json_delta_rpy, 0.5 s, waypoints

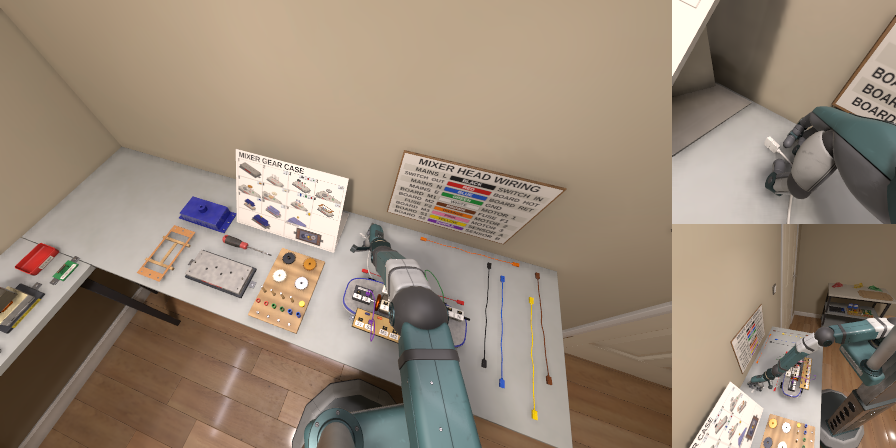R 139 731 0, -22 28 -93, 47 87 15, 13, tips 18 27 106, 17 65 108, 6 44 74. Base. Head 82 58. Camera -51 241 930, 7 52 -85, 99 -14 0

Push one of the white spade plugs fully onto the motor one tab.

{"arm": {"position": {"x": 1.4, "y": -2.5, "z": -0.9}, "rotation": {"roll": -7.9, "pitch": 2.3, "yaw": -1.5}, "grip": 0.11, "thumb": {"thumb_x": -1.3, "thumb_y": 1.9, "thumb_z": -0.1}, "index": {"index_x": -0.2, "index_y": -0.1, "index_z": 0.2}, "middle": {"middle_x": -0.1, "middle_y": 0.2, "middle_z": 0.3}}}
